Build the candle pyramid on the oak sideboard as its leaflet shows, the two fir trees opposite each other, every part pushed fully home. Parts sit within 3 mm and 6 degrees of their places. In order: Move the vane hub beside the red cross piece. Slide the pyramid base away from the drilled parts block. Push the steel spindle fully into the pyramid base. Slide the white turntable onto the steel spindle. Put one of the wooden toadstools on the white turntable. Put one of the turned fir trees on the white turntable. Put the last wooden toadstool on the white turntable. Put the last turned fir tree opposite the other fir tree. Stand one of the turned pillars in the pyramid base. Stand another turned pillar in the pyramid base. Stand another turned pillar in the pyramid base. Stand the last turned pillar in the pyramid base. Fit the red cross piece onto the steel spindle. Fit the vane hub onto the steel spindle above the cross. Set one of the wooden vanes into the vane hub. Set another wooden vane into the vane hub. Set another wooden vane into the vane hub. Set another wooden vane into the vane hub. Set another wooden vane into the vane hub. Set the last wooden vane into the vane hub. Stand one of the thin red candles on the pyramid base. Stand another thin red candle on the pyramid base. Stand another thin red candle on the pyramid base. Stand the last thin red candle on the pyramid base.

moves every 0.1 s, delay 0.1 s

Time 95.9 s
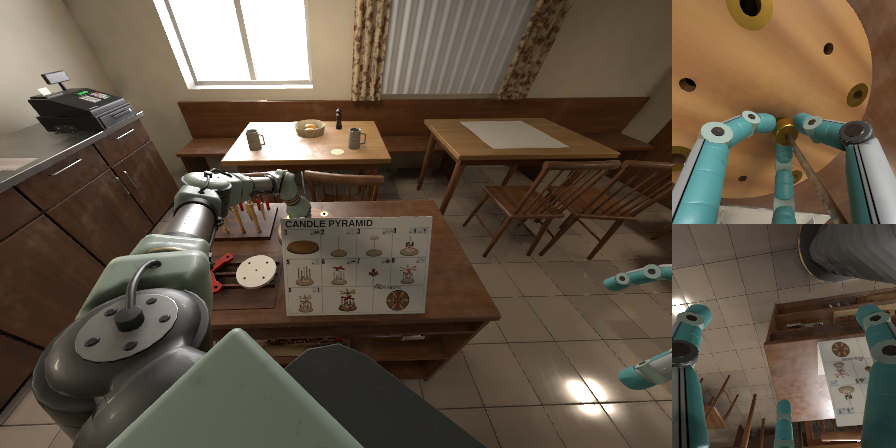C542 R599568274500600500420500560142t500418647i571541647m429541647e635533218 L473654421524595521527472592020t500519645i515491645m486492645e431570350 E537542

L500501499
L500501499t500493497i493505497m508504496
Lt500498499i498502499m503501499
Lt500501500i501500500m500499500
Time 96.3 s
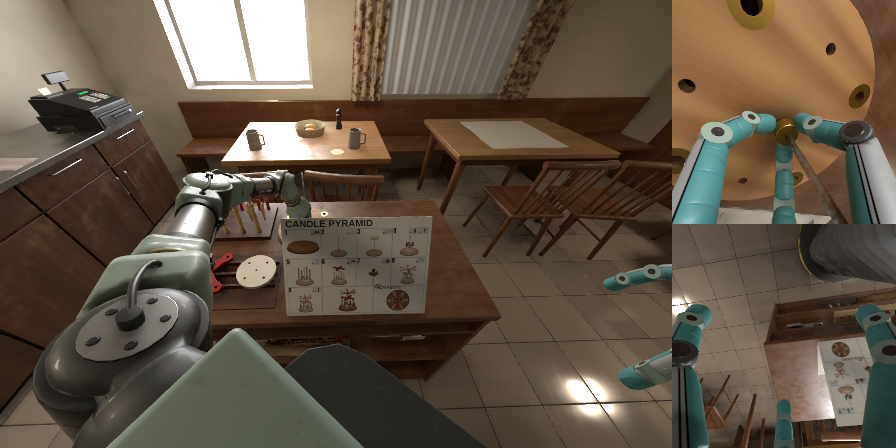C542 R599568274500600500420500560142t500418647i571541647m429541647e635533219 L473655421524595521527472592020t500519646i515491645m485492645e431570350 E537542

Lt500502500i502499500m499499500
hold
hold
L500500498i503499502
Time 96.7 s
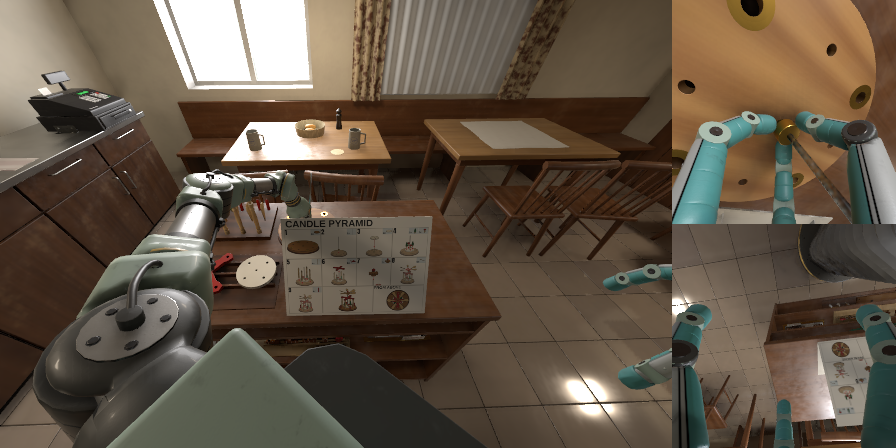C542 R599568274500600500420500560142t500418647i571541647m429541647e635533218 L473655421524595521527473592023t500522646i514491643m483490646e431570350 E537542

hold
Li504498502m501501499
Li505498503
hold
